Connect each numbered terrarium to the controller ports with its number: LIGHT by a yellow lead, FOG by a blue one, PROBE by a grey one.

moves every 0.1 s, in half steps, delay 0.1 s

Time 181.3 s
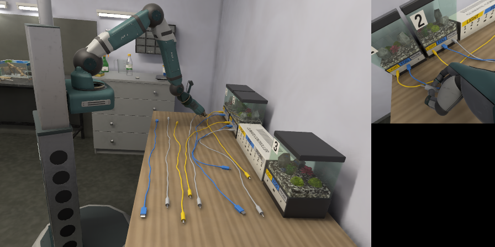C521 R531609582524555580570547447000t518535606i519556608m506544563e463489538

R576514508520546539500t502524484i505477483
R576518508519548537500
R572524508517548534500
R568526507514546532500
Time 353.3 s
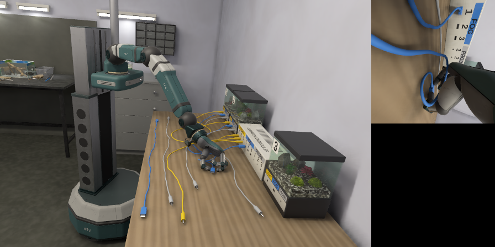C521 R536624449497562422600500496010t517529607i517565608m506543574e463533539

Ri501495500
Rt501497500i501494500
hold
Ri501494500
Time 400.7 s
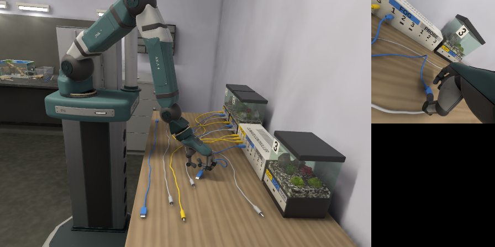C521 R522618441504600503592497462017t517525607i517569608m506544575e464484457

R501530497508510498500
R500526500
R500518500500500500500
hold
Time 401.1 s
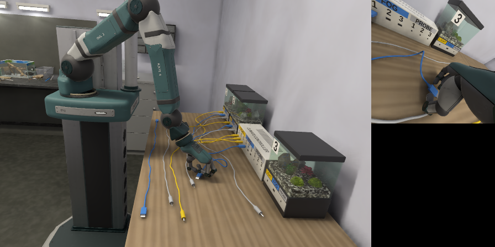C521 R523624440506599511587500451017t517525607i517569608m506544575e467488455

hold
R498500501
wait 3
Rt500505500i500495500
hold
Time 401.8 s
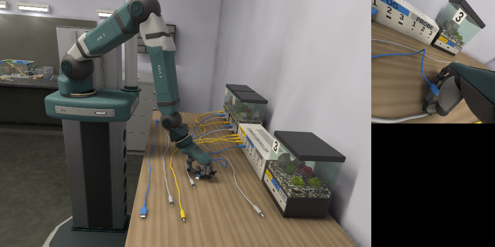C521 R523625440506599511587500451017t517525607i517569608m506544575e468489455

Ri500495500
Ri501495500
Rt501501500i501495500
Rt500497500i501495500
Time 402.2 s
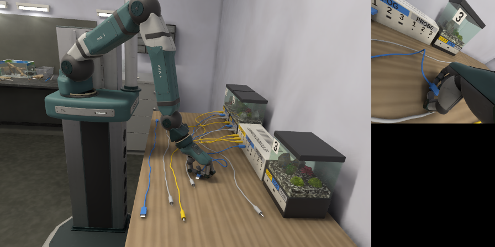C521 R523625440506599511587500451009t517529607i518564608m506544575e468489455

Ri500495500
Ri500495500
Ri501495500
Ri501494500
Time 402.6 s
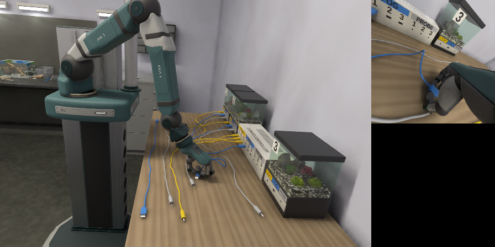C521 R523625440506599511587500451009t517527607i518558608m507544575e468489455

Rt501505498i501496497m500500499
Rt501515494i502489492m500500497
Rt503523488i504482485
Rt503523487i505479483m500500497
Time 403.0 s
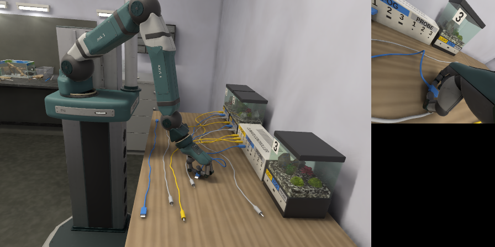C521 R523625440506599511587500451005t518529606i519555608m507544574e468489455

Rt503522487i505476482m500500497
Rt502522487m500500497
Rm500500497
Rm500500497
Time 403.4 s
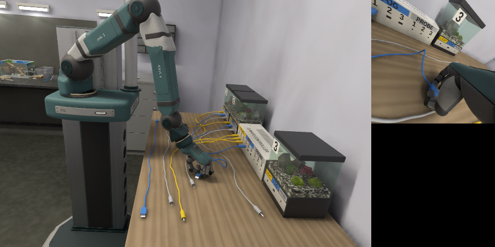C521 R523625440506599511587500451002t519533606i518556609m507544570e468489455

hold
R500498500i506475479m500500497
R500494500
R499486496t502520487m500500497
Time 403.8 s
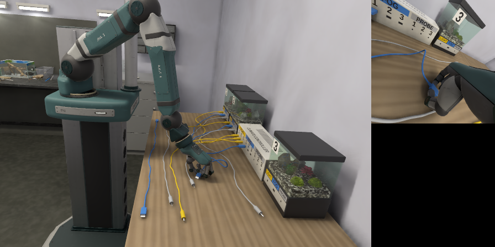C521 R523625440506599511587500451002t518534606i518557610m507544567e467489455

R497476490500502500500
R495470483500504500500
R492470473500506500500m500501499
R492474469500508500500
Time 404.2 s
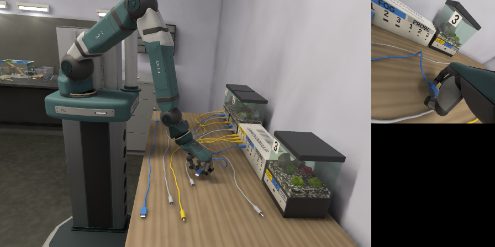C521 R522620438506599510587500450002t518534606i518557610m507544564e465485455

R492484473500506500500
R494492481500504500500
R496496489
hold
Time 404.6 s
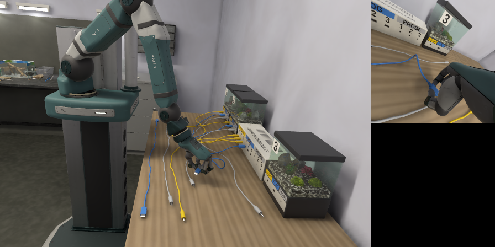C521 R521616433506599510584500446002t518534606i518557610m507545563e461483453

hold
hold
R497500490495494506500
R493498479492486513500t501520488i506474478
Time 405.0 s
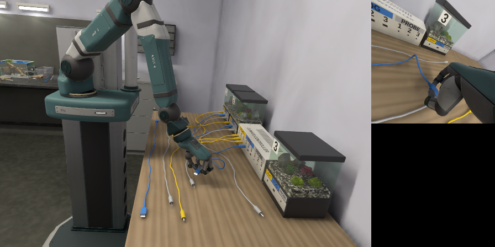C521 R521616432506599510584500446002t518534606i518557610m507545563e461482453

R491498463487474525500
R486498450483464533500
R485498440484456536500
R482498436485452540500
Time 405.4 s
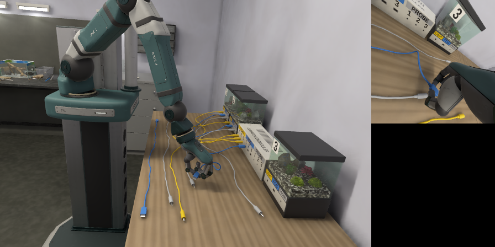C521 R518616423486599498593513465002t517534606i519557610m507545563e460482450

R480498435489450539500
R480498435492448536500
R476498445494444533500
R472498458496442528500
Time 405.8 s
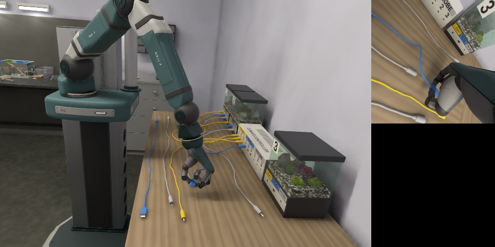C521 R513615409463591481593537499002t517534606i519557610m507545563e460485445

R469498482495440523500
R464498505495440518500
R460498521495438516500
R463498528496436514500
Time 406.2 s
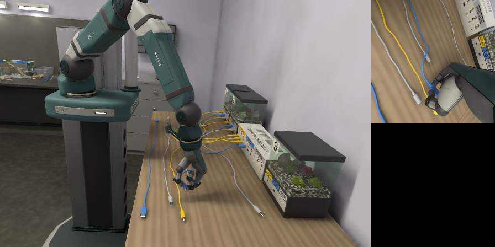C521 R506615406462584460578552536002t517534606i519557610m507545563e459486443

R476498537495436512500
R494498546497438511500
R518498557500438513500
R536502568502436514500t502519489i506474477
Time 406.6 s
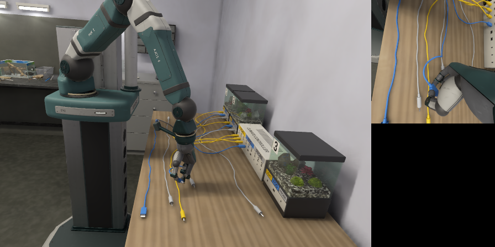C521 R503614414478580444549559564002t517534606i519557610m507545563e459483447

R548506571502438512500
R552510572502440512500
R557510568504446511500
R560510565504452511500t503523485i506473479
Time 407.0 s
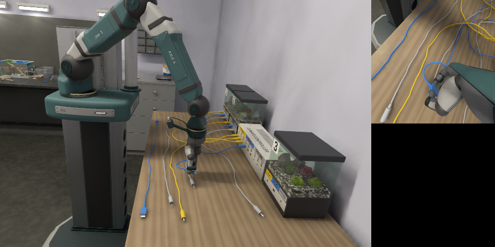C521 R514616429498579439509561579002t517533606i519557610m507545563e465485455

R563510560504458511500
R559512555504466511500
R546510540502476508500
R529506525501484504500
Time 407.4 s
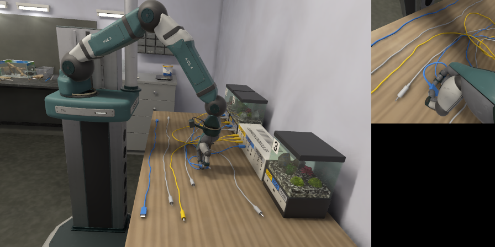C521 R527618442508581442481558579002t517534606i518557610m507545563e473493462

R512502511
R503500503500498500500
R500500500
Ri507471476
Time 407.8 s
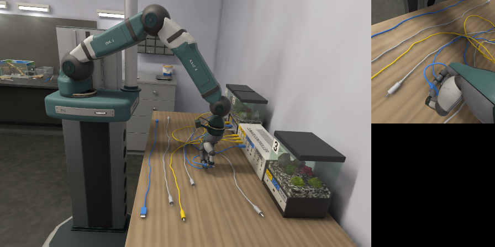C521 R530619444510581443476558578001t517536604i518558611m507545563e475496464

hold
hold
R496488495499508498500
R490472488499518498500
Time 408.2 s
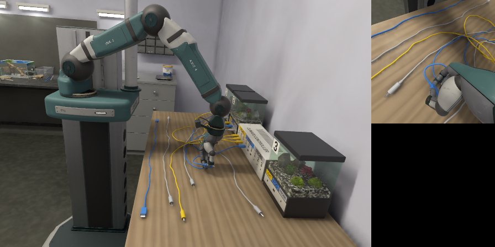C521 R530619444510581443477558578000t517536603i518558612m507545563e475496464

R481450481499532496500
R473430475496546495500
R466418473498554492500
R463414476498558492500
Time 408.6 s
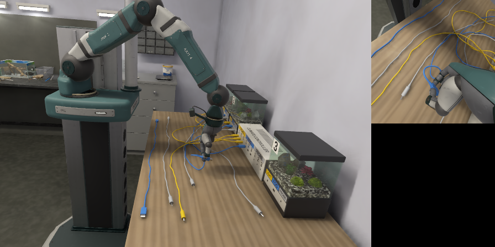C521 R526609440499580440496560580000t517536603i518558612m507545563e469488463

R458416488498558492500
R453418502499558490500
R447418512498556488500
R444418516500556487500
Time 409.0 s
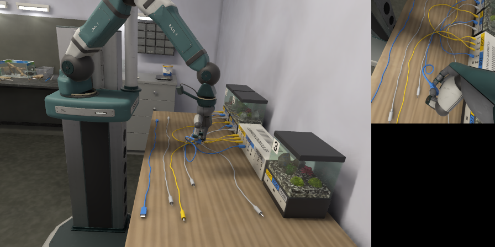C521 R515589438478580445538559571000t517537603i518558612m507545563e456474463

R443422520502556485500
R444426522503554482500t503520490
R450432526502550474500
R453438531502548466500
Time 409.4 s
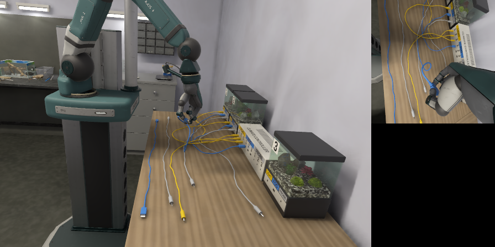C521 R503572443469584457570551549000t517537603i518558612m507545563e436461469

R454446535503544461500
R458452532504538461500
R470466524505528469500
R481478514504518480500
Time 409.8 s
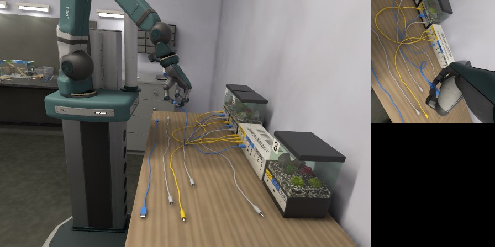C521 R494561450482592466593527525000t517536603i518558612m507545563e410454476

R494490506503510491500
R499496503
hold
hold
R505508490499502498500
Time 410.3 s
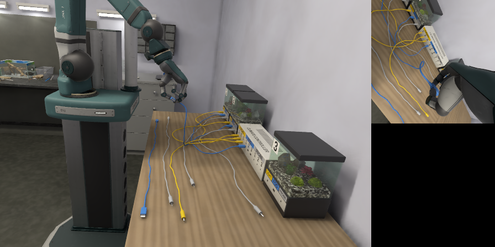C521 R492560452486594469596520519000t517536603i518558612m507545563e402454479

R512520477501508496500
R523538461500514494500
R533550446499516490500
R538560435498518488500
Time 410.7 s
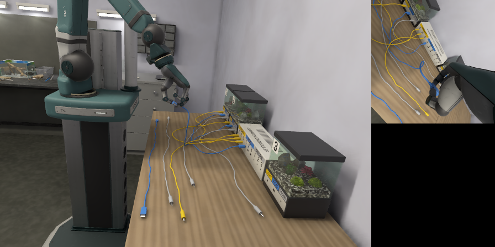C521 R495564447487595470597518514000t517536603i518558612m507545563e408454477

R539564431498520486500
R540566429498520486500
R540566427498518486500
R540566429498516486500
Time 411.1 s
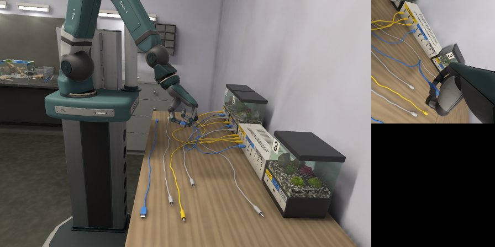C521 R504577434491595471600509500000t517536603i518558612m507545563e426458469

R539564431496514489500
R539564437498512492500
R538564442498510494500
R540562448499506496500
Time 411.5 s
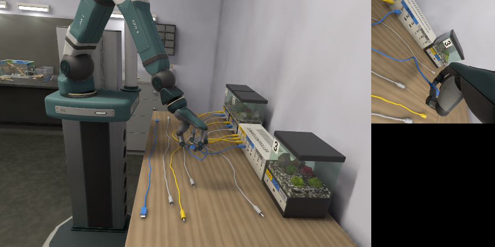C521 R513591420495596471599502489000t517536603i518558612m507545563e442467458

R539562450499504498500
R537562453499504498500
R537560453499504498500
R534558456
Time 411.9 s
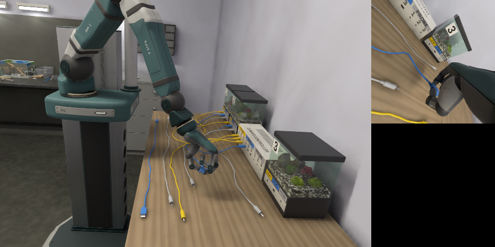C521 R521605409495596471599501485000t517536603i518558612m507545563e455478448

R532554463499502498500
R528548470499502498500
R524542476
R517536482
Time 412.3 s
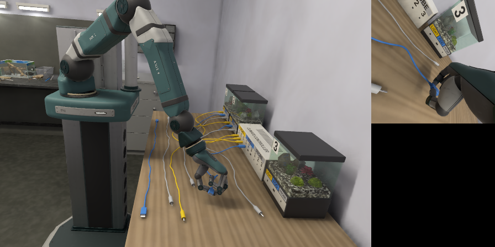C521 R528617401494596471598500482000t517536603i518558612m507545563e462490442

R513532488
R508522493
R503512497
R502504499
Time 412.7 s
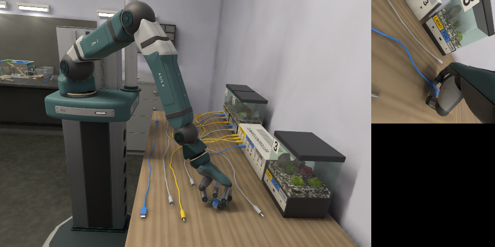C521 R531623398494596471598500482000t517536603i518558612m507545563e466497439

hold
R500500500500500500500
hold
Rt503515493i505476482
Rt501505498i502490495
Rt500499500i500501500
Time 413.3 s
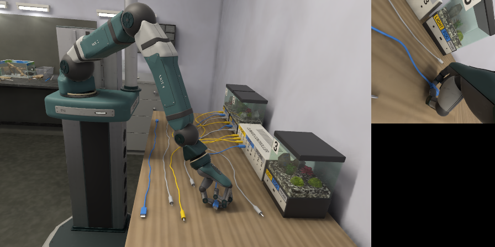C521 R532624398495595471598500482000t517536603i518558612m507545563e466498439

Rt499497501i499503500
R500500500t499495500i499504499
R500494500t498484503i498516496m500499505
R500484500t499483502i499516494m500498507
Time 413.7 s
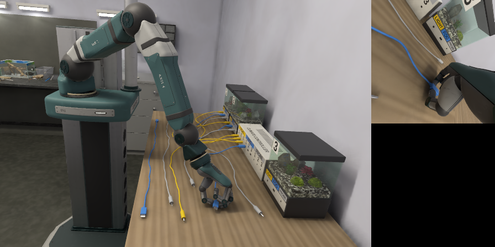C521 R532624398495595471598500482005t516533604i517562612m507545563e466497439

R500474500498498501500t500486503i499510496m500498508
R500468500494494500500t501499500i500501499m500500506
R499472504485484500500t501504500i500497501m500501504
R499480509477476501500i500497500
